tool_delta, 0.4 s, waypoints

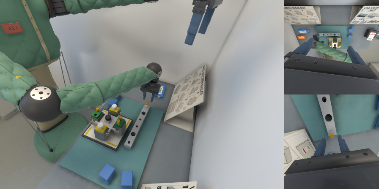R 106 618 625, 0 100 -1, -94 0 35, 40. L 172 131 411, 0 100 0, -56 0 -83, 110. Base. Camera 740, 7 68 73, 99 -11 0

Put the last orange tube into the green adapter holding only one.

R501500534500500500491 L500499500500500500500 B500500500
